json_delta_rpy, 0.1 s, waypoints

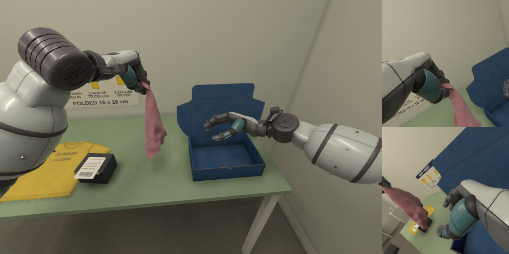R 738 -137 999, -21 93 -31, 98 22 -1, 56, tips 22 20 153, 30 96 155, 6 96 154. L 755 98 1181, 44 -29 -85, -85 17 -49, 0, tips 18 -49 152, 31 -59 154, 6 -60 153. Base. Head -5 35. Camera 232 -8 1382, 82 -7 -57, -9 -100 0

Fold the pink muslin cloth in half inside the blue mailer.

{"right": {"position": {"x": -0.1, "y": 0.6, "z": 0.1}, "thumb": {"thumb_x": -0.1, "thumb_y": 0.0, "thumb_z": -0.1}, "index": {"index_x": 0.3, "index_y": 0.5, "index_z": -0.1}, "middle": {"middle_x": 0.8, "middle_y": 0.0, "middle_z": 0.1}}, "left": {"position": {"x": 0.0, "y": 0.7, "z": -1.0}, "rotation": {"roll": 0.2, "pitch": 0.0, "yaw": -8.3}, "thumb": {"thumb_x": 6.8, "thumb_y": -27.7, "thumb_z": -11.7}, "index": {"index_x": -3.2, "index_y": 18.1, "index_z": -8.5}, "middle": {"middle_x": 0.6, "middle_y": 7.7, "middle_z": -3.6}}, "base": {"forward": -0.1, "left": 0.8, "turn_left": 0.0}, "head": {"pan": -0.4, "tilt": 0.1}}
